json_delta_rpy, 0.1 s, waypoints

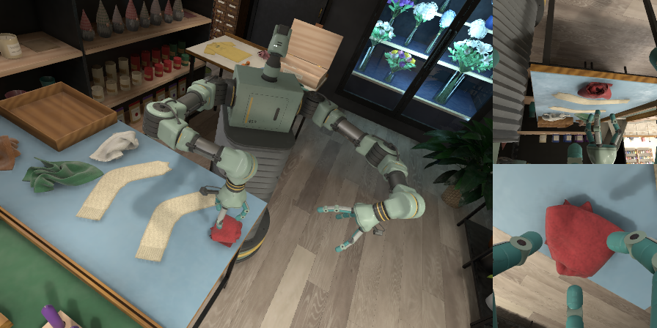R 518 -159 107, 3 -2 -100, -86 51 -4, 69, tips 0 -43 147, 37 21 147, -37 21 147. L 564 208 147, -22 -57 -79, 95 6 -30, 142, tips 0 82 147, 71 -41 146, -71 -41 147. Base. Camera 1064 -312 857, -72 22 -66, 11 97 21

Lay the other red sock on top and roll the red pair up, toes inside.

{"right": {"position": {"x": -10.1, "y": 5.6, "z": 11.2}, "rotation": {"roll": 1.3, "pitch": 1.8, "yaw": 0.0}, "thumb": {"thumb_x": 0.0, "thumb_y": -0.5, "thumb_z": 0.0}, "index": {"index_x": 0.0, "index_y": -0.3, "index_z": -0.1}, "middle": {"middle_x": 0.2, "middle_y": -0.3, "middle_z": 0.0}}, "left": {"position": {"x": 0.0, "y": 0.5, "z": -0.1}}, "base": {"forward": 0.1, "left": 0.3, "turn_left": 0.1}}
